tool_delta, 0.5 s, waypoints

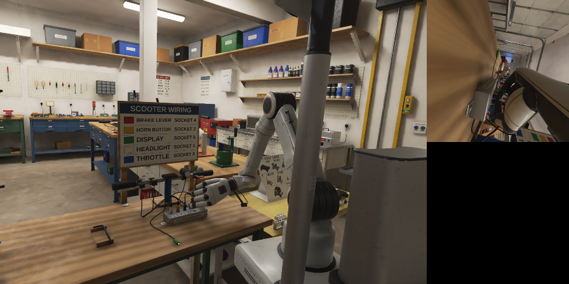R -80 467 1084, -86 43 27, -35 -11 -93, 0, tips 22 53 154, 26 80 157, 9 64 89, -14 61 80, -32 59 72. Camera 522, 1 16 99, 100 -5 0

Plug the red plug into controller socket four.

R510501504500500500500t506520489i505480487m500500500r499500500l501500500
